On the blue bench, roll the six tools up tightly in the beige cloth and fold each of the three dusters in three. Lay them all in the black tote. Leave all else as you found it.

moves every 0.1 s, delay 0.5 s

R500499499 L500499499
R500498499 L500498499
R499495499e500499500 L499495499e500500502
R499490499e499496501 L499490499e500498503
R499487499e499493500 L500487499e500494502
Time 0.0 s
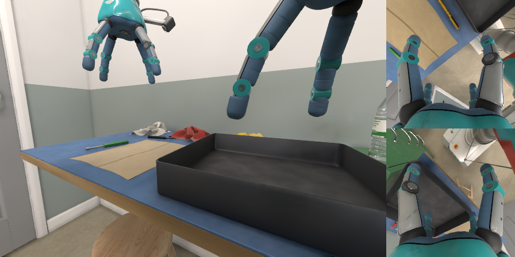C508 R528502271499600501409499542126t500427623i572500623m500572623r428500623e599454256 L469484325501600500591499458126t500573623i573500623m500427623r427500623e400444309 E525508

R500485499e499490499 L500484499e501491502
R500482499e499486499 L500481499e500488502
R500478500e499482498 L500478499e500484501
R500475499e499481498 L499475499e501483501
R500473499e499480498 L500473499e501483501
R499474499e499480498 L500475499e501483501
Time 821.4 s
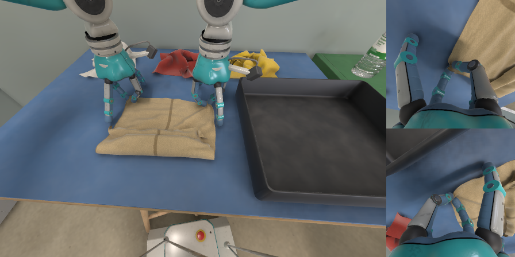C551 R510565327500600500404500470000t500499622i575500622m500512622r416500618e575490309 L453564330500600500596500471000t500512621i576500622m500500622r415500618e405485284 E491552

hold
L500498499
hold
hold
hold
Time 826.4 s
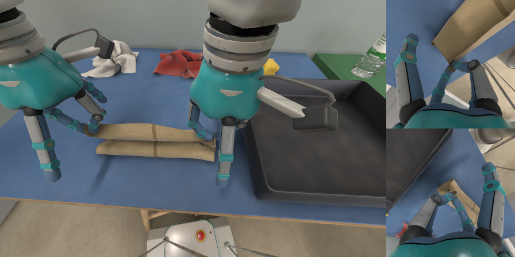C551 R511550285500600500400500503000t500499622i575500622m500512622r416500618e579489306 L454549289500600499600500500000t500512622i576500622m500500622r415500618e386477273 E491552

R500510495500504500500 L500510496500496500500e501505500
R500510496 L500510497
R500509498 L499508498
R500506499 L499506498
R501504499 L500504499
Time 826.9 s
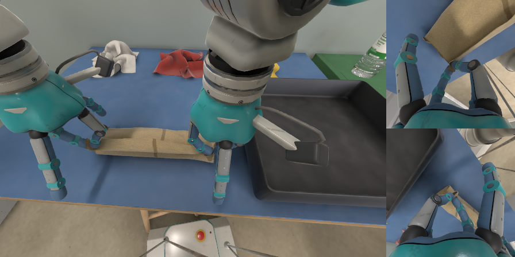C551 R511556281500600500400500509000t500499622i575500622m500512622r416500618e578494304 L453555285500600499600500507000t500512622i576500622m500500622r415500618e386482272 E491552

R501502499 L500502500
hold
hold
hold
R501500499500499500500 L499499499500502500500
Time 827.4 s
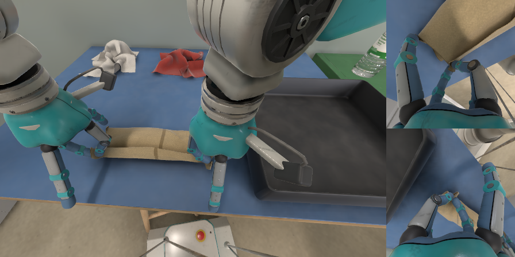C551 R511560280500600500401500511000t500499622i575500622m500512622r416500618e578496303 L453559284500600499600500509000t500512622i576500622m500500622r415500618e386483272 E491552

R501501499500497500500 L499501499500504500500
R501502498500496499500 L499502498500506500500
R501503497500495499500 L499503497500508500500
R501503497500494500500 L498503497501509500500
R501503497500493500500 L498503497501509500500
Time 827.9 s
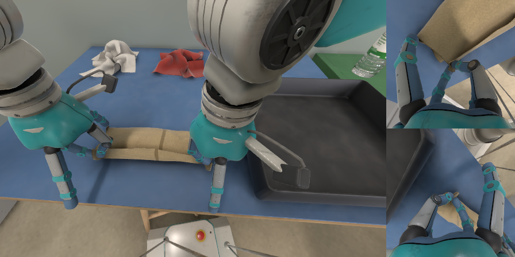C551 R511561280500600500401500510000t500499622i575500622m500512622r416500618e578497303 L453560284500600499600500507000t500512622i576500622m500500622r415500618e386484272 E491552

R501504496500491500500 L499503497500510501500
R501504496500490500500 L499503497500511501500
R501503497500490500500 L499502497500510500500
R500502497501491500500 L498501497500508500500
R500501497501493500500 L498501498500506500500
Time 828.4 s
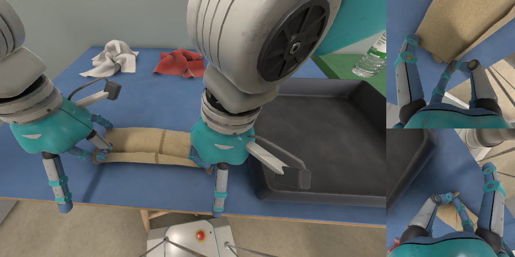C551 R511563278500600500400500500000t500499622i575500622m500513622r416500618e578497303 L453562282500600500600500493000t500512622i576500622m500500622r415500618e386484271 E491552

R501501497500495500500 L499501499500505500500
hold
hold
hold
hold
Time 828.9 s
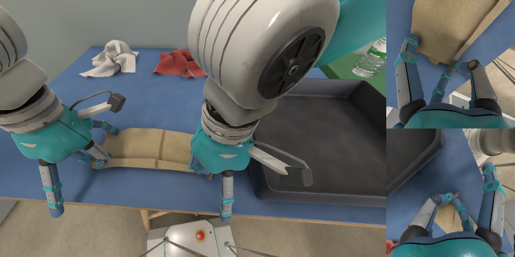C551 R511565277500600500401500483000t500499622i575500622m500513622r416500618e576497303 L453564281500600499597500477000t500512622i576500622m500500622r415500618e386484272 E491552

hold
hold
hold
hold
hold
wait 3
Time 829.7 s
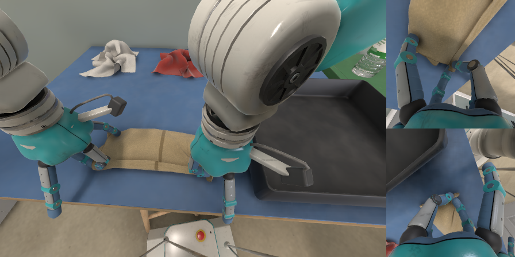C551 R511565277500600500402500481000t500499622i575500622m500513622r416500618e576497303 L453564281500600499597500474000t500512622i576500622m500500622r415500618e386484272 E491552

Ri501500500 Lm500517488
Rt500504496i507500497m500488494r496500497 Lt500493497i506500497m500508493r497500498
Rt500492500i515500491m500498499r491500493 Lt500501500i514500492m500493499r493500495
Rt500484501i515500491m500505501 Lt500505501i519500488m500483500
Rt500484502i511500492m500507502r492500493 Lt500506502m500481502
Rt500489501i509500493m500507502r494500495 Lr496500497
Rt500496500i506500495m500503501 Li504500497m500493501r496500497
Rr496500497 Lt500500499r496500497
Lt500500499r497500497
Lr497500497
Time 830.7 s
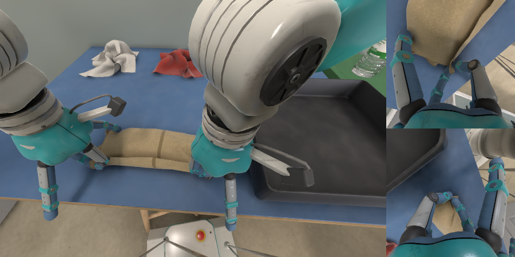C551 R512565277500600500402500481011t500489623i589500615m500513622r412500615e576497303 L452564281500600499597500474009t500515622i590500613m500492621r410500614e386484272 E491552

Rr497500497 Lr498500498
Rr497500497
Rr497500497
hold
hold
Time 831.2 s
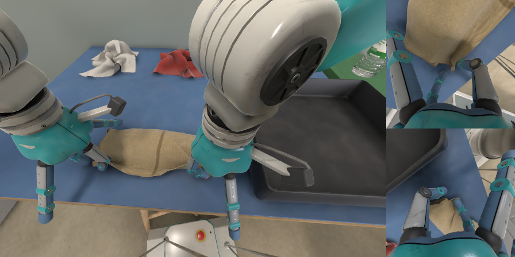C551 R511565277500600500402500481022t500482623i596500609m500517623r408500612e576497303 L452564281500600499597500474022t500518623i596500609m500482623r405500610e386484272 E491552

R500499496 L500499495
R501498493 L498498492
R503495490 L496495490
R504491490 L494492490
R504488494500503500500 L493490494500497500500
R504486499500506500500 L493489498501494500500
R503485502500508500500 L493488500500490500500
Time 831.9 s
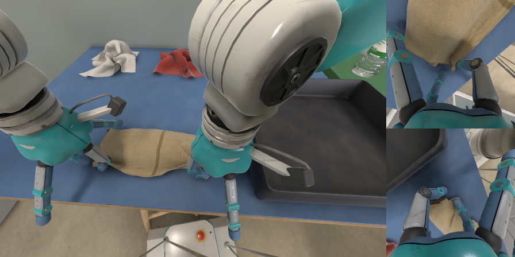C551 R511565276500600500402500481022t500482623i596500609m500517623r408500612e576497303 L452564280500600499597500474023t500518623i596500609m500482623r404500609e386484271 E491552

R503484503500510500500 L493487502500486500500
R503483504500511499500 L492487503500485501500
R503484504500510499500 L492487504500485501500
R503484505500510500500 L492487504500484500500
R502484505501511500500 L493487503500485500500
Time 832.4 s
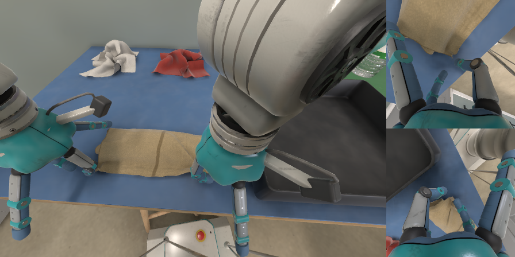C551 R513560273500600500401500487022t500482623i596500609m500517623r408500612e578495304 L449560277500600500598500481023t500518623i596500609m500482623r404500609e381481268 E491552

R503485504501510500500 L493488502500486500500
R502487503500508500500 L494489503500488500500
R502490502500507500500 L495491502500490500500e496493497
R501493501500505500500 L497493501500493500500e498493499
R501496500 L498496500
